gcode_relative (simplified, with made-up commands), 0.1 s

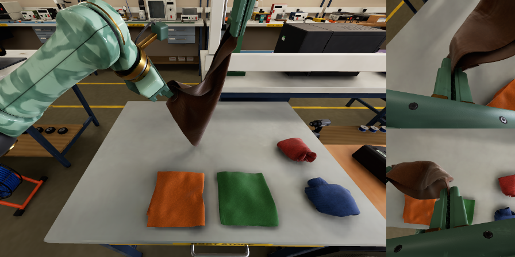R 549 -89 1215, 33 0 -94, 30 -95 10, 2. L 570 72 1061, 55 -35 -76, -79 -51 -34, 2. Base. Head 0 43. Camera 197 0 1269, 73 0 -68, 0 -100 0

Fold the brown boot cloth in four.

T1 G91 G1 X-1.7 Y-1.3 Z-3.2 A-1.2 B0.3 C3.3 S0.0
T2 G91 G1 X-2.1 Y4.6 Z4.8 A1.7 B0.6 C-1.1 S0.0
